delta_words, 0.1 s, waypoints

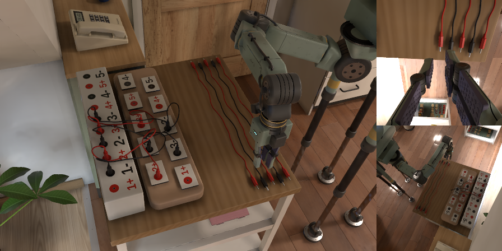R 228 795 589, 1 100 -5, 93 1 36, 18. Base. Camera 920, 3 75 66, 100 -4 0

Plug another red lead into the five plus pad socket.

R right 4 down 8 near 2 tipnear 1 cw 2 tipright 1 B500500500
